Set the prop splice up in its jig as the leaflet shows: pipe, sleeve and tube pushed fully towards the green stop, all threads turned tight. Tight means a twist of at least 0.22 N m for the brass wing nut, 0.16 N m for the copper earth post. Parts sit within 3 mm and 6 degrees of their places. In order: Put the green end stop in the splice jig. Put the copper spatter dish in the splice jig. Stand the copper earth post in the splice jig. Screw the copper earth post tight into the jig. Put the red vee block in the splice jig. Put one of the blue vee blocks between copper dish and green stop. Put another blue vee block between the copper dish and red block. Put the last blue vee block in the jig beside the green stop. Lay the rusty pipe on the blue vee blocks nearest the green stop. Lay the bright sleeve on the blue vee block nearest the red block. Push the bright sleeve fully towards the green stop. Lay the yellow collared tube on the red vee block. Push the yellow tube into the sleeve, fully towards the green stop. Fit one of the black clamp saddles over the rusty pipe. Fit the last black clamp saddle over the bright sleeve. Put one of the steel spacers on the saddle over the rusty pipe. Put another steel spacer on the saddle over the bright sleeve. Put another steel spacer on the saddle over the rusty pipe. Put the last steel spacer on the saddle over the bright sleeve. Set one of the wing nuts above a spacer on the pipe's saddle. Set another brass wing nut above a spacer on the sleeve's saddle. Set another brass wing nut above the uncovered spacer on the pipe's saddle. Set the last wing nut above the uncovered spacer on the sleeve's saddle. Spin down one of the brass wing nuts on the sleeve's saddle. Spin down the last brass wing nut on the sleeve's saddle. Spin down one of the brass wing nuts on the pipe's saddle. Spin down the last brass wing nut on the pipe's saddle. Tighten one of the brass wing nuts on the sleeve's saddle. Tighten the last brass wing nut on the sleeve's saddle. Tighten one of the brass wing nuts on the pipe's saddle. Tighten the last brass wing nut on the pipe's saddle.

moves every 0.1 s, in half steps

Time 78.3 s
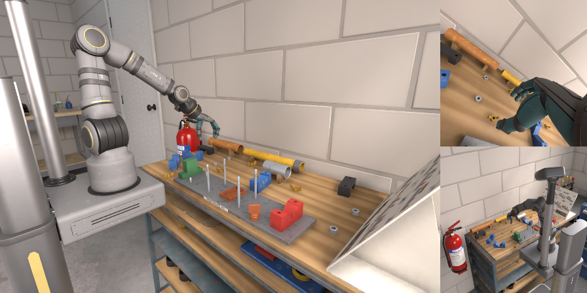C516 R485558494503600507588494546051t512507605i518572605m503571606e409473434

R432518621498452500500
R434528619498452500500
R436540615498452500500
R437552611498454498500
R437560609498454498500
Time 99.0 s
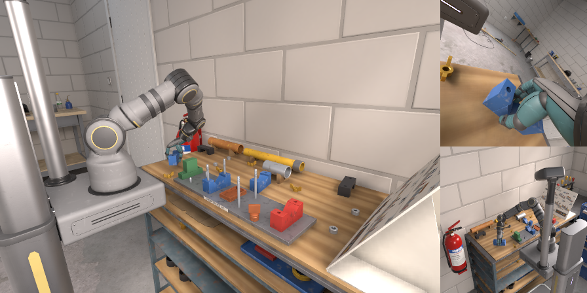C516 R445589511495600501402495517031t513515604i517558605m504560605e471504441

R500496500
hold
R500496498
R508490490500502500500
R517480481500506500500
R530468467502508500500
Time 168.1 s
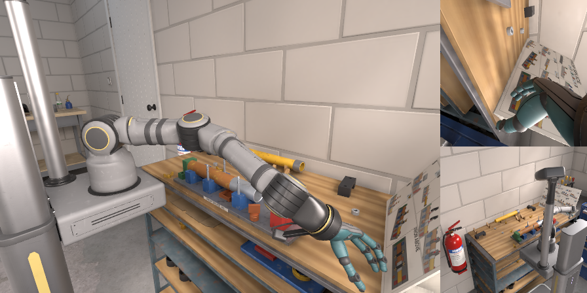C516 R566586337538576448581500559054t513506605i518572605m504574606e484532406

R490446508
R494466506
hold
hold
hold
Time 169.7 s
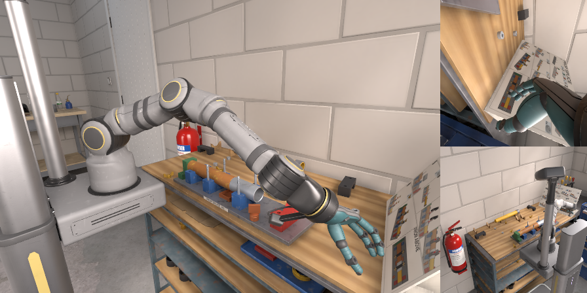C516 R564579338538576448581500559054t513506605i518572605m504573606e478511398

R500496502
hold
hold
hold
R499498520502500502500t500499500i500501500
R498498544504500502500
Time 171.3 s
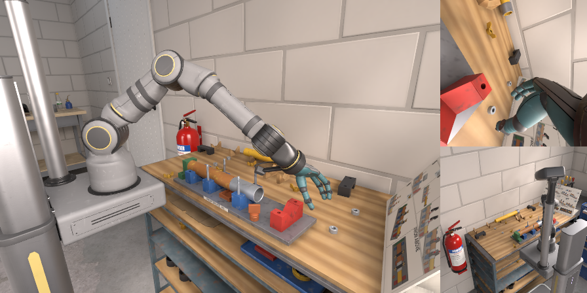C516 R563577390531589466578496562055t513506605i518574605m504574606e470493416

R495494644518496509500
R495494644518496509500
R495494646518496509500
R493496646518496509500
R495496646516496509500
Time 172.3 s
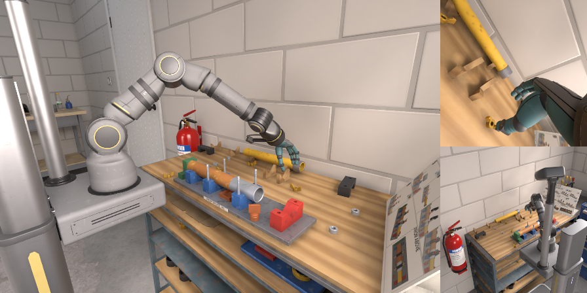C516 R560576448521597488576491565055t513506605i518574605m504574606e465493436

R495496644516496509500
R495494644518496509500
R493496644518496509500
R495496642518496509500
R495500638516496509500
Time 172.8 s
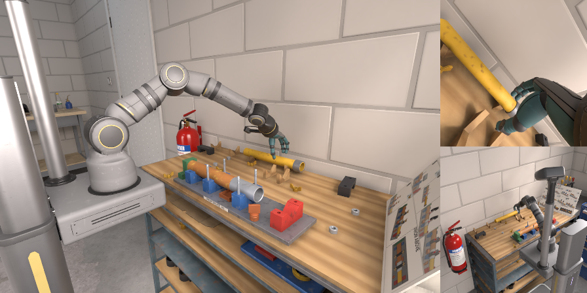C516 R559575481514599502575488565055t513506605i518574605m504574606e464500447

R496506628514496507500
R500520594512498505500
R501530558508498502500
R503526524
R502516508
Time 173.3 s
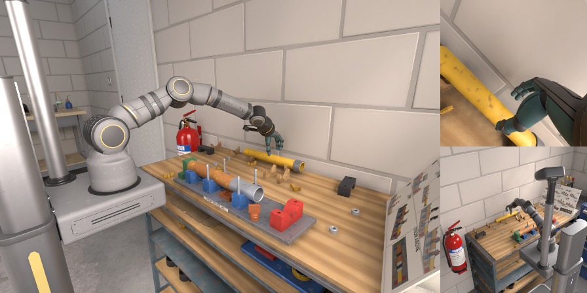C516 R559579499510599509574487566055t513506605i518574605m504574606e466510453

hold
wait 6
R500498498
hold
hold
hold
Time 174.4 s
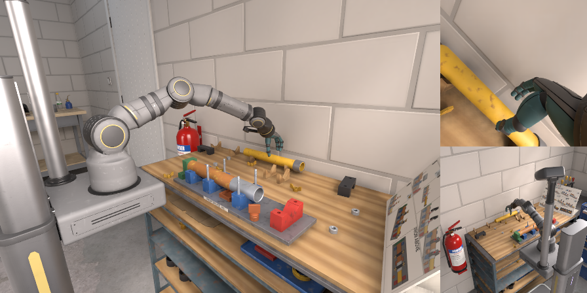C516 R559580500510599509574486566055t513506605i518574605m504574606e466510453

R502510498e506504492
R502524498
R504540498
R504552502
R506556504
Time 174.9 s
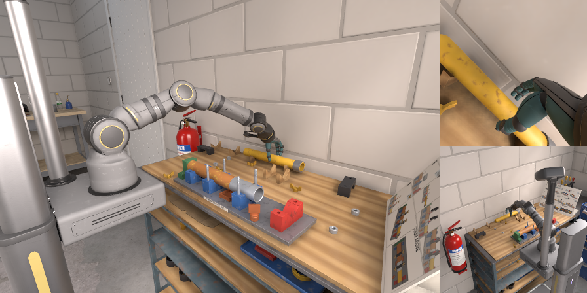C516 R559586500510599509574486566055t513506605i518574605m504574606e468513452

R506554504
R504544502
R504534502
R502520500
R502510500
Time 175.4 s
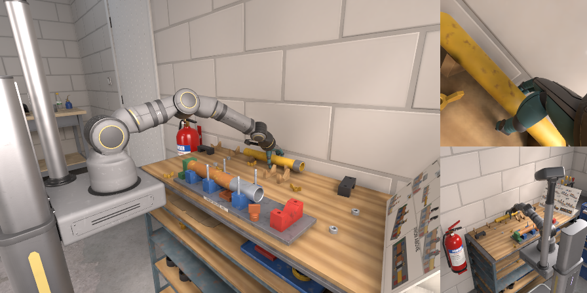C516 R560594500510599509574486566056t513505605i518574605m504574606e470519452

hold
R500502500t500502500i500498500m500497500
Rt500505500i500495500m500495500
hold
Ri500495500m500495500
Rt500505500i500495500m500495500
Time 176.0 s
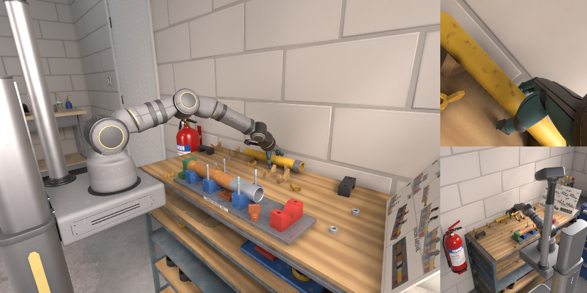C516 R560594500510599509574486566049t512507605i518569605m504569606e470520452

Ri500495500m500495500
Rt500505500i500495500m500494500
Rt500505500i500495500m500494500
Ri500495500m500494500
Rt500505500i500495500m500494500
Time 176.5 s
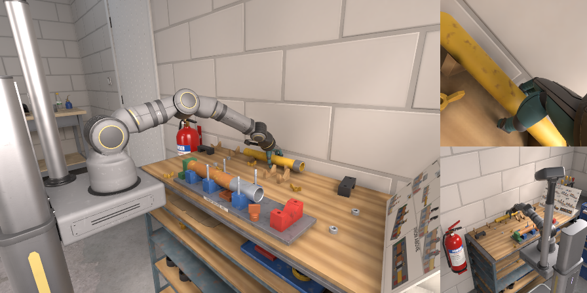C516 R560594500510599509574486566038t512510605i518561605m504560606e470520452

Rt500505500i500494500m500494500
Rt500505500i500494500m500494500
Rt500506500i500494500m500494500
Rt500506500i500494500m499494500
Rt500506500i500499500m499494500
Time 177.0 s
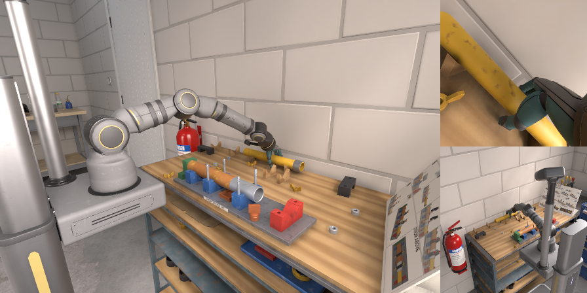C516 R560594500510599509574486566025t512515605i518554606m504551606e471520452

Rt500506500m500494500
Rt500507499m500494499
Rt500507499m500494499
Rt500506500m500499500
Rt501504500i500495499m500498499
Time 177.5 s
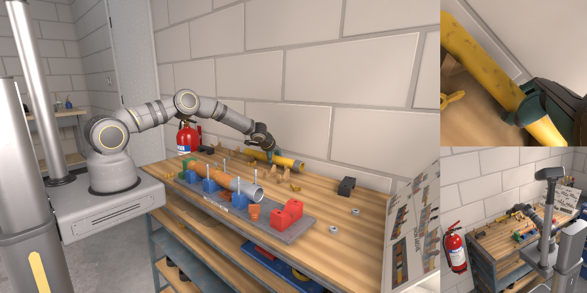C516 R560595500510599509574486566015t512522605i518554606m503546606e471520452

Rt501511497i499490497m501496497
Rt502518494i499486495m501492496
Rt502519493i499487495
Rt501517495
R500494500t501515496i500490497
R500480500
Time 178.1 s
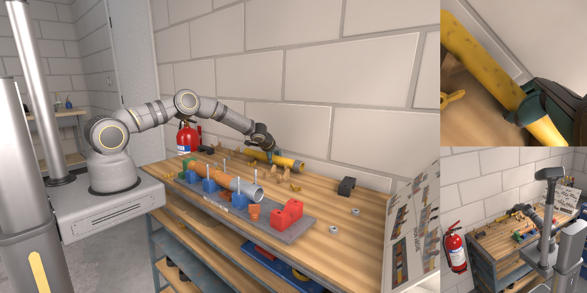C516 R560595500510599509574486566008t513526603i517549604m504543604e471520452

R500464500
R500452500
R500450498
R498456498
hold
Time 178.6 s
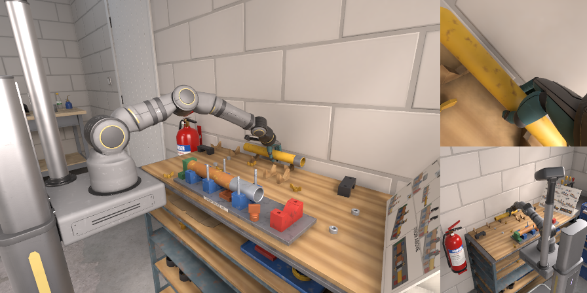C516 R560589501511599509574486566009t513525603i518550604m504543605e469516453

hold
hold
hold
R492482494
R487472487
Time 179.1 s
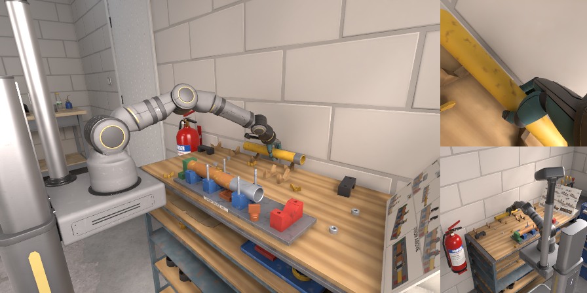C516 R560587500510599509574486566009t513525603i518550604m504543605e469515453

R475454477
R466440466
R456424458
R448416453
R444410451e449408468
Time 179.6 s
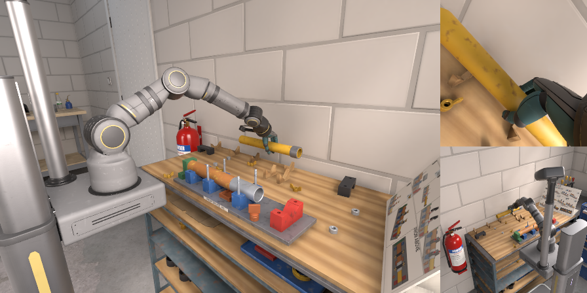C516 R553576494511599510574485566009t513525603i518550604m504543605e462500450

R444412451e448414463
R450416454
R456426460
R465442468
R473458477
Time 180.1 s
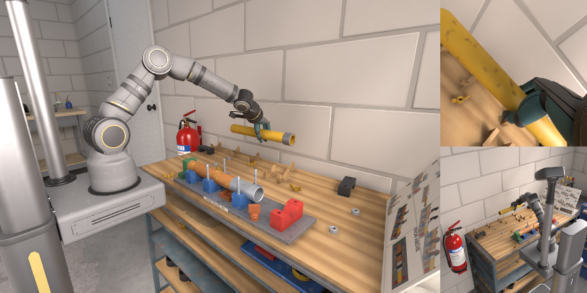C516 R544561486511599510574485566009t513525603i518550604m504543605e452486443

R485474485
R492484492
hold
R498492498500500502500
hold
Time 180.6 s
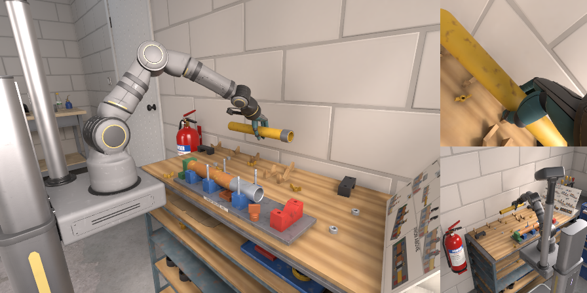C516 R542558484510599509574486566009t513525603i518550604m504543605e450483442

R500494498
hold
B500496500
B500483500
B499468501
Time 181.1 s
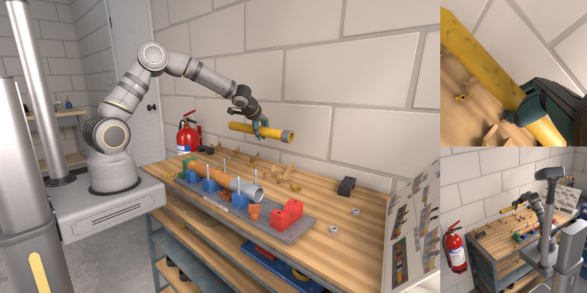C516 R543558483510599509574486566009t513525603i518550604m504543605e452484440

B499457501
B499456501
B499465500
B499482500
hold
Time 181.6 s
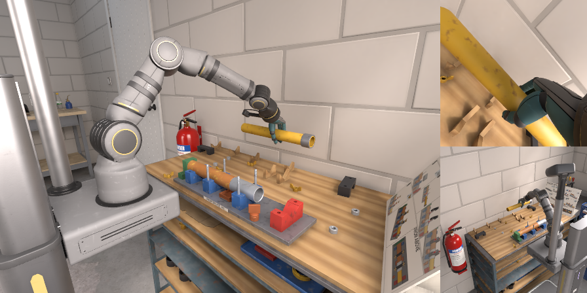C516 R555558468510599510574486566009t513525603i518550604m504543605e463484426

Rt501517495i499491497m500494497
hold
hold
hold
hold
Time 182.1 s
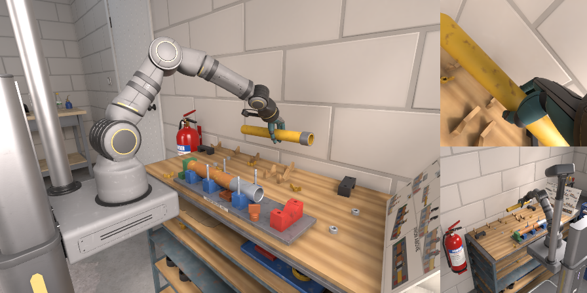C516 R554558469510599509574486566009t512525603i517550604m504543604e463484427

R499494486
R497494472
R498494450
R497492434
R496494416498500498500
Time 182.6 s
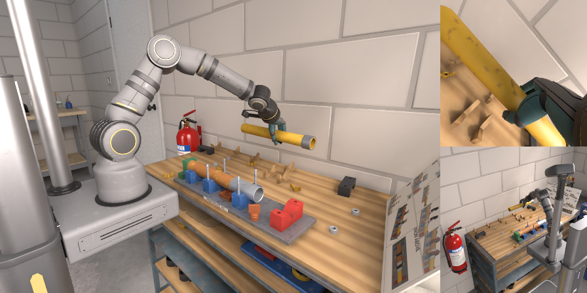C516 R554558464510599509574486566009t512525603i517550604m504543604e463482424

R495492402
R495494394
R495494392498500500500
R497494392498502500500
R495494392498502500500
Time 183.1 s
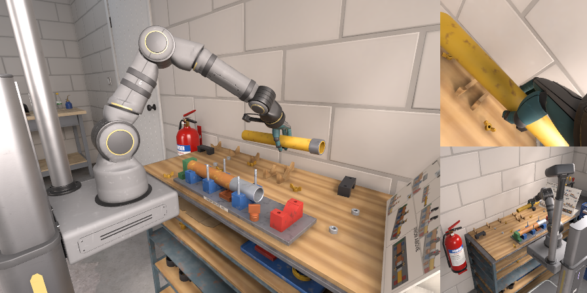C516 R553558444511599508574486566009t512525603i517550604m504543604e462479416

R495494392498502498500
R495494392498500498500
R495496394
R497494392496500500500
R495496394
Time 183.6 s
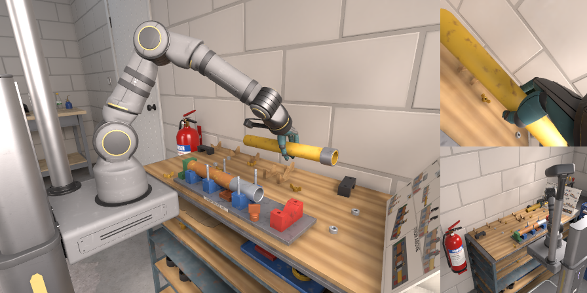C516 R553558419513599507574486566009t512525603i517550604m504543604e462477409

R495494392496500498500
R495494392
R497494392
R497498394
R499504396498502500500
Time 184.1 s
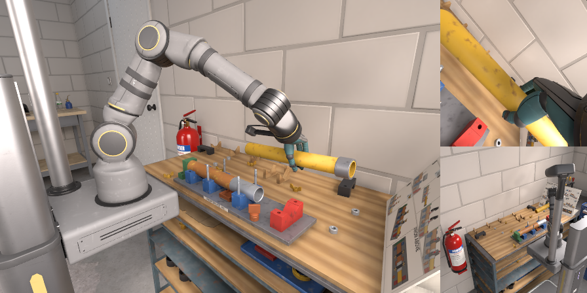C516 R552558397514599506574486566009t512525603i517550604m504543604e466479404

R503520402498502498500
R510536408
R518558427498500498500
R523574443
R524586459
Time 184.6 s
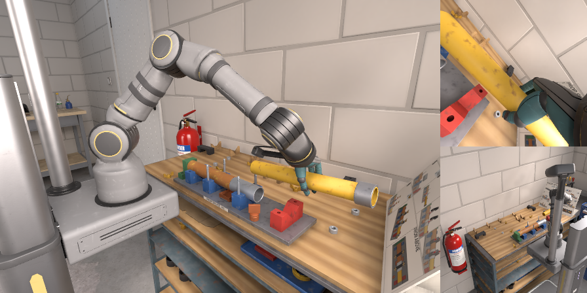C516 R554567379515599505574486566009t512525603i517550604m504543604e476486398

R524590467
R517586479
R511576488
R504558496
R500540498
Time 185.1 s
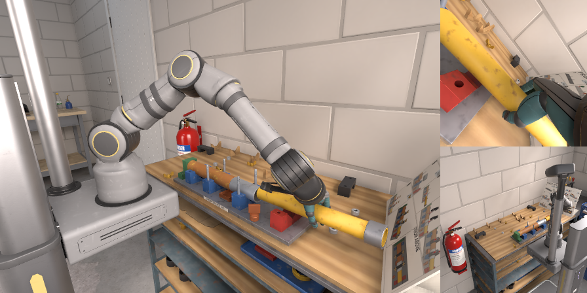C516 R558584374514599505574486566009t512525603i517550604m504543604e485497394

R500520500
R498506500498500500500
hold
hold
hold
